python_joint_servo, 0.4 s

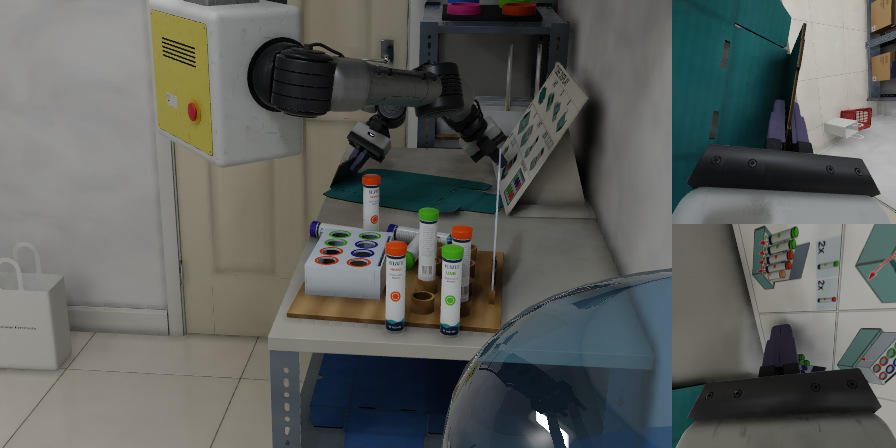R joints 81 -10 -114 39 56 -55 9, 740 41 911, 66 -15 -73, 64 -41 66, 0. L joints 77 40 -103 86 116 -97 -96, 436 232 893, -71 -6 -70, -47 79 40, 4. Torso joints 361. Base. Camera -741 -1607 1528, 49 80 -34, 85 -52 0
right.servo_j([1.413, -0.173, -1.995, 0.677, 0.978, -0.958, 0.152])
right.gripper.move(0.000)
left.servo_j([1.336, 0.690, -1.792, 1.496, 2.023, -1.699, -1.679])
left.gripper.move(0.004)
torso.move(0.361)
base.move(0.000, 0.000, 0.000)

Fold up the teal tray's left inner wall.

right.servo_j([1.405, -0.167, -1.998, 0.660, 0.976, -0.948, 0.143])
right.gripper.move(0.005)
left.servo_j([1.330, 0.708, -1.799, 1.534, 2.029, -1.686, -1.612])
left.gripper.move(0.000)
